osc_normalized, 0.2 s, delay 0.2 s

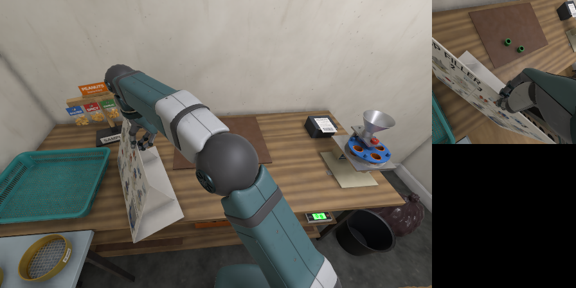R 402 531 267, -36 48 -80, 49 -63 -60, 0, tips 15 41 124, 21 52 125, 4 53 124. Base. Camera 19 188 729, 68 12 -72, 18 -98 0

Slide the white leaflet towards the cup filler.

[-0.016, -0.040, 0.003, -0.003, 0.002, 0.087, 0.99, 0.000, 0.000, 0.000, 0.000, 0.000, 0.000, 0.000, 0.000, 0.000, 0.000, 0.000, 0.000]
